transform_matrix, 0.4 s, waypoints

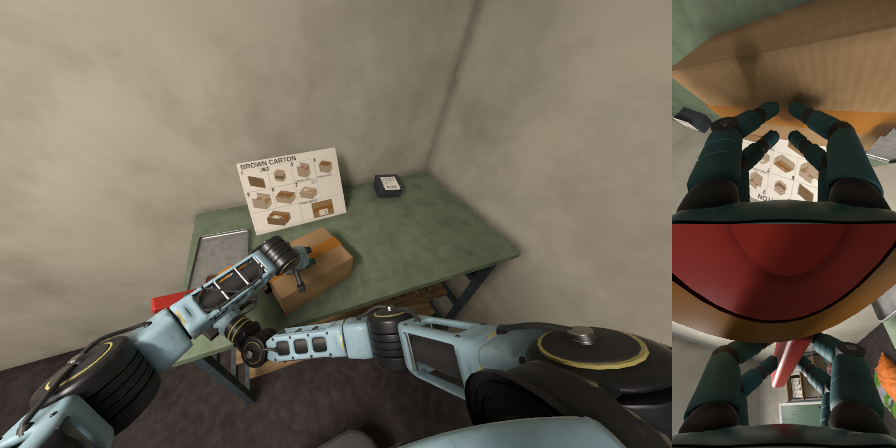R 548 175 175, 81 58 11, -6 26 -96, 15, tips 20 -9 128, 19 22 132, -19 18 132, -19 -13 129. L 581 -107 132, 48 -29 -83, 12 96 -27, 8, tips 19 12 131, 19 -13 131, -19 -13 131, -19 13 131. Base. Head -23 43. Camera 130 -31 709, 67 -29 -68, -40 -92 0
right matrix: 0.587 -0.059 0.808 0.548 -0.773 0.258 0.580 0.175 -0.242 -0.964 0.106 0.175; gripper: 0.015; thumb: 0.020 -0.009 0.128; index: 0.019 0.022 0.132; middle: -0.019 0.018 0.132; ring: -0.019 -0.013 0.129
left matrix: -0.868 0.117 0.483 0.581 -0.032 0.957 -0.289 -0.107 -0.496 -0.266 -0.826 0.132; gripper: 0.008; thumb: 0.019 0.012 0.131; index: 0.019 -0.013 0.131; middle: -0.019 -0.013 0.131; ring: -0.019 0.013 0.131
base: 0.000 0.000 0.000
head: -0.409 0.749

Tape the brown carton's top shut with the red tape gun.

right matrix: 0.577 -0.069 0.814 0.546 -0.761 0.316 0.566 0.189 -0.296 -0.946 0.130 0.172; gripper: 0.000; thumb: 0.019 0.005 0.122; index: 0.018 -0.025 0.098; middle: -0.020 -0.024 0.102; ring: -0.020 0.023 0.105
left matrix: -0.871 0.111 0.479 0.581 -0.034 0.958 -0.286 -0.105 -0.490 -0.265 -0.830 0.125; gripper: 0.060; thumb: 0.020 0.052 0.129; index: 0.019 -0.037 0.131; middle: -0.019 -0.036 0.131; ring: -0.019 0.037 0.131
